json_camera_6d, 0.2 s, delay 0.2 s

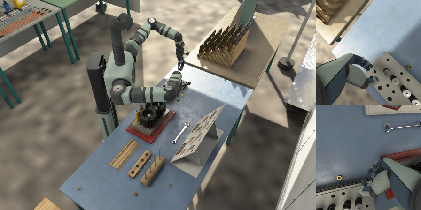R 153 -71 1872, 6 -9 99, -3 99 10, 13, tips 14 21 90, 14 58 92, 5 37 62, -8 34 55. L 174 -289 2012, -28 96 10, -44 -3 -90, 28, tips 13 -19 104, 19 -60 106, 5 -60 105, -8 -34 55. Base. Camera 1428, -1 -68 -74
{"right": {"position": [0.153, -0.071, 1.872], "rotation": [0.997, 0.041, -0.061, -0.035, 0.995, 0.097], "gripper": 0.013, "thumb": [0.014, 0.021, 0.090], "index": [0.014, 0.058, 0.092], "middle": [0.005, 0.037, 0.062], "ring": [-0.008, 0.034, 0.055]}, "left": {"position": [0.174, -0.289, 2.012], "rotation": [0.855, 0.294, -0.428, -0.439, -0.030, -0.898], "gripper": 0.028, "thumb": [0.013, -0.019, 0.104], "index": [0.019, -0.060, 0.106], "middle": [0.005, -0.060, 0.105], "ring": [-0.008, -0.034, 0.055]}, "base": [0.000, 0.000, 0.000]}

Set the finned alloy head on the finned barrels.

{"right": {"position": [0.153, -0.071, 1.872], "rotation": [0.997, 0.040, -0.061, -0.034, 0.995, 0.097], "gripper": 0.013, "thumb": [0.014, 0.021, 0.090], "index": [0.015, 0.057, 0.092], "middle": [0.005, 0.036, 0.061], "ring": [-0.008, 0.034, 0.055]}, "left": {"position": [0.173, -0.278, 2.024], "rotation": [0.968, 0.145, -0.206, -0.207, -0.010, -0.978], "gripper": 0.028, "thumb": [0.013, -0.019, 0.104], "index": [0.019, -0.060, 0.106], "middle": [0.005, -0.060, 0.105], "ring": [-0.008, -0.034, 0.055]}, "base": [0.000, 0.000, 0.000]}
